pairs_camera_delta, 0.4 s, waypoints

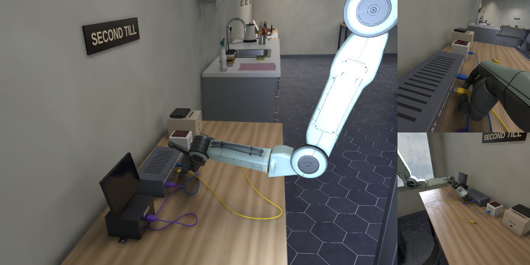R -67 166 1281, -41 76 50, 29 -41 87, 2, tips 20 41 129, 24 71 131, 8 54 76, -13 51 68. Base. Camera 668, -5 -92 -38

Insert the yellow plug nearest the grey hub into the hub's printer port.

position x=-4 y=+1 z=+1 rotation rx=-1.2 ry=+0.6 rz=+0.9 grip=-2 thumb thumb_x=+3 thumb_y=+20 thumb_z=-9 index index_x=+5 index_y=-22 index_z=-15 middle middle_x=+0 middle_y=+0 middle_z=+0 ring ring_x=+0 ring_y=-1 ring_z=+0 | base forward=+0 left=+0 turn_left=+0.0
